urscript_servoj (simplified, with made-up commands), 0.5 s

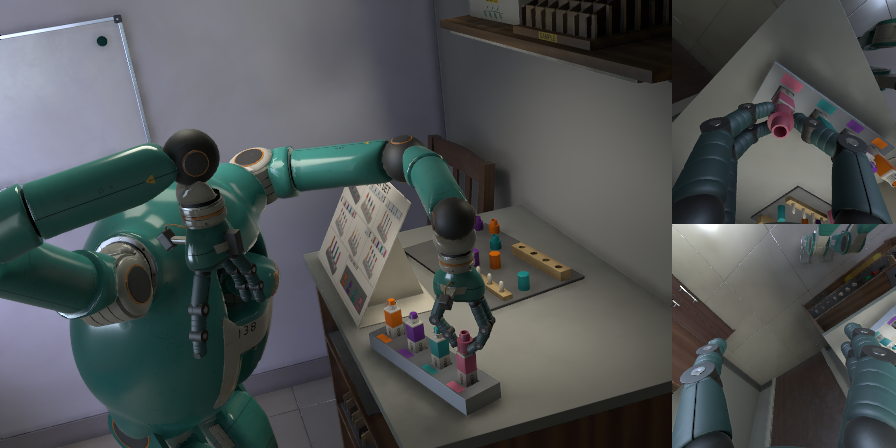R joints 30 125 19 119 135 -96 -47, 307 -314 346, 0 0 -100, 0 100 0, 126, tips 0 -75 146, 12 74 147, -12 74 147. L joints 107 37 -79 78 -85 85 -123, 539 31 118, -1 -1 -100, -99 11 0, 17, tips 0 16 143, 12 -18 146, -12 -17 145. Torso joints 442. Base. Camera 861 -1082 832, -40 84 -37, 92 37 -14
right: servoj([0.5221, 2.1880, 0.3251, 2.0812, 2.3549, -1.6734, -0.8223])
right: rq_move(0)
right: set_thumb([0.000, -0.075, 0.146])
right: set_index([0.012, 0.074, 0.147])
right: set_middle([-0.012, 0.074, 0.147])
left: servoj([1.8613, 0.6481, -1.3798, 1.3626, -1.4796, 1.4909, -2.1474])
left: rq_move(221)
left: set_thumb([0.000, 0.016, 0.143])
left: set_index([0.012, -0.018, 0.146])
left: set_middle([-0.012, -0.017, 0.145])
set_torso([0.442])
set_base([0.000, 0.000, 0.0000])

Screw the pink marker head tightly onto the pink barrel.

right: servoj([0.5204, 2.1885, 0.3246, 2.0822, 2.3544, -1.6715, -0.8225])
left: servoj([1.8446, 0.6431, -1.3576, 1.3533, -1.4886, 1.5068, -2.7534])
left: rq_move(251)
left: set_thumb([0.000, -0.021, 0.118])
left: set_index([0.012, 0.017, 0.128])
left: set_middle([-0.012, 0.015, 0.128])
set_base([0.000, 0.000, 0.0002])
